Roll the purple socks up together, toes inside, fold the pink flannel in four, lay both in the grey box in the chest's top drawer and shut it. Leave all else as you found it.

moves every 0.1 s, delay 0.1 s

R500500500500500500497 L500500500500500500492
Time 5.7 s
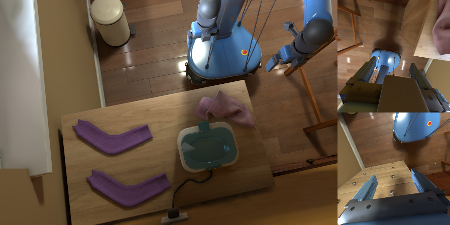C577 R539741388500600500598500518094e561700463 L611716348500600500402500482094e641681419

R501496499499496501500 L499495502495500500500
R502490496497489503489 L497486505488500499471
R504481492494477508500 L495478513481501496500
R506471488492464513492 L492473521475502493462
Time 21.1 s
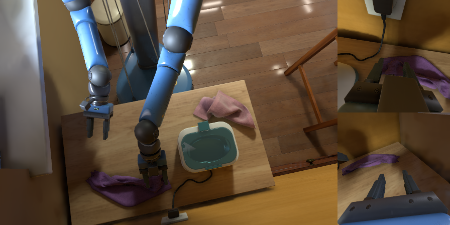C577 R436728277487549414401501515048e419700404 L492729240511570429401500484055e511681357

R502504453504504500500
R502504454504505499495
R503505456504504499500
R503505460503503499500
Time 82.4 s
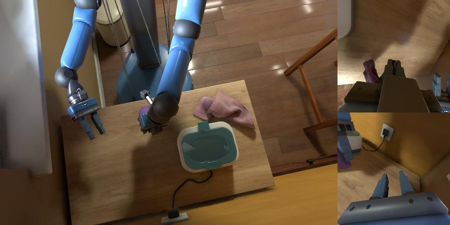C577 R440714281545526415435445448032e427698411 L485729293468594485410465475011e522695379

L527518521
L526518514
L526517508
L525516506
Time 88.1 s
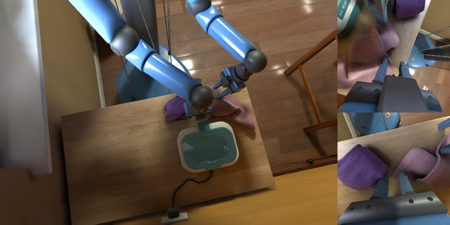C577 R530746309500600500598500519032e467683357 L554744332461590482460501592034e532701407

R500504500
R498504500500500501493 L500503500501500500466
R498504500501500501495
L498503500
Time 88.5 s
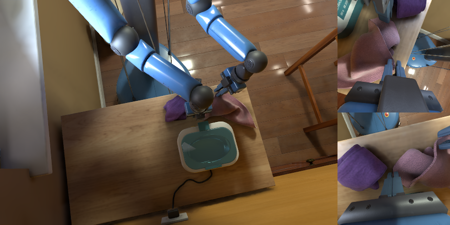C577 R531746309501600500598499519004e467683357 L555744331462591482460501592003e532701407

hold
L499503500
hold
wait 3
R498498501 L499497499
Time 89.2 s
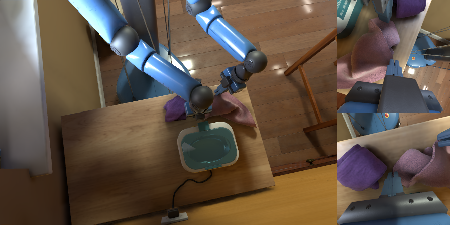C577 R531746309501600500598499519004e467683357 L555744331462591483460501592002e532701407

R498490502500499501500 L499489498
R498475502498497501500 L500474496499500500500
R497462502497495501500 L502462495497500499500
R495458501494488502500 L503459495493499497500
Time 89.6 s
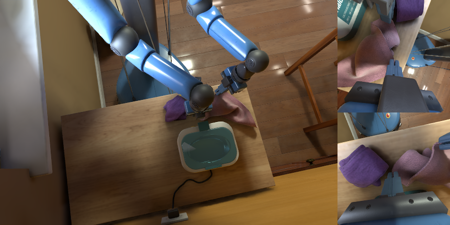C577 R530738309500600498598500522004e466684358 L555736330462591482460502592002e533701405

R492459499490481503500 L504460493489498496500
R491462498489478503500 L505463491488499496500
R491465498489478504500 L505466491489499496500
R492467496488478504500 L505467491489500496500
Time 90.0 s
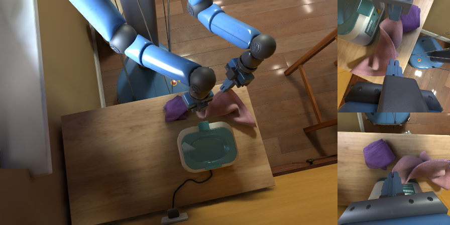C577 R527720309499599484587509548004e464686362 L557719327468589468459518590002e534700405

R492467496488477503500 L506467490489500496500
R492467497489477503500 L506467490490500497500
R491467497489478503500 L505468491490500497500
R491467497488478503500 L504468492490500497500
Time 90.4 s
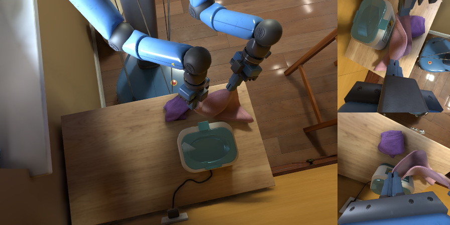C577 R523706307503594467566523572004e462689365 L559705323472584454461534585002e536700402

R491466496488478504500 L504467492490500496500
R491467496488478504500 L504467491490500496500
R490467496489477503500 L504467490490500497500
R485466494489477503500 L499466488491500497500
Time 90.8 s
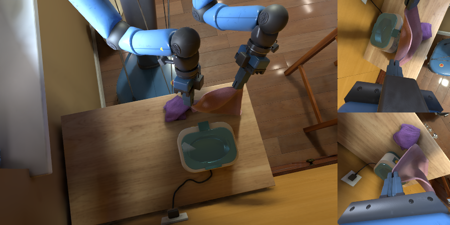C577 R519691306512587453537540584004e459690367 L561690319477578442463548579002e540699398

R479465491488478503500 L493466486492501497500
R469467487489481503500 L483468482493501497500
R460471483490484502500 L472470479494501498500
R454478480492489501500 L462477478496501499500
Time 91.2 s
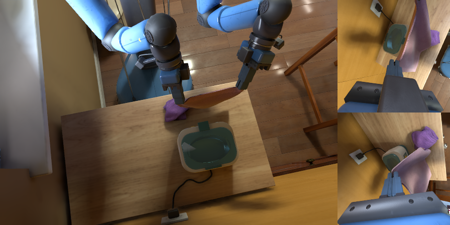C577 R508676301525579445509555583004e453692365 L556676312479572433466559574002e542697390

R451486479495495500500 L456485479499501499500
R450490478496499500500 L454490479499501499500
R450492479496500500500 L454492479
R450492479496500499500 L454493480499500500500
